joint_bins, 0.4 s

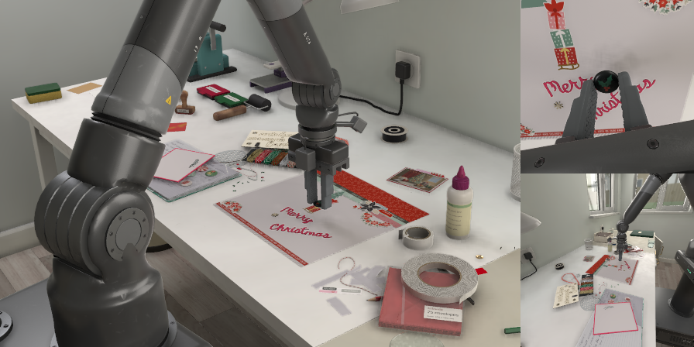R joints -7 34 4 111 -4 35 13, 568 98 48, 0 0 -100, 2 -100 0, 25. Camera -360 -784 702, 60 68 -42, 73 -68 -5

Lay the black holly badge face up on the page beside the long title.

148 139 130 128 125 117 100 51
